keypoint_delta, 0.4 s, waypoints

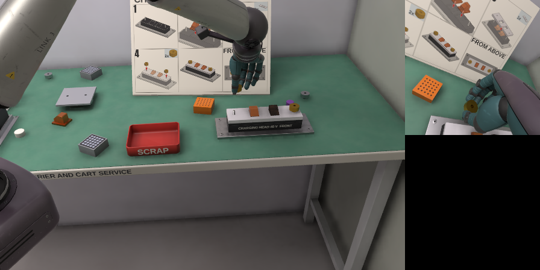R 71 470 855, -12 99 5, 23 -2 97, 17, tips 15 31 124, 22 61 125, 4 63 126, -12 56 122, -28 58 110. Base. Camera 572, -2 59 81, 100 4 0

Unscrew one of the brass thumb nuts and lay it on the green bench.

R499509530501500533518501489t500513496i499493498m500494498r500500500l500500500 B500500500
